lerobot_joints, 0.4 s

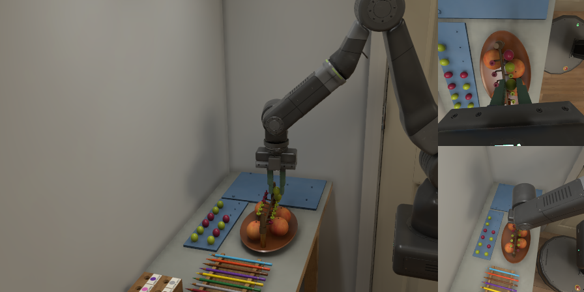R joints -13 33 98 0 49 96, 497 31 127, 0 0 -100, -99 -11 0, 20. Torso joints 457. Camera 183 1209 703, 36 -87 -34, -93 -37 -5
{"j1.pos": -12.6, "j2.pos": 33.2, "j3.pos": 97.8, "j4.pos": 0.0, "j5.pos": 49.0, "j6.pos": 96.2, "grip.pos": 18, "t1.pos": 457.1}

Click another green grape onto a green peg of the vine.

{"j1.pos": -12.7, "j2.pos": 35.0, "j3.pos": 98.4, "j4.pos": 0.1, "j5.pos": 46.7, "j6.pos": 96.1, "grip.pos": 0, "t1.pos": 457.1}
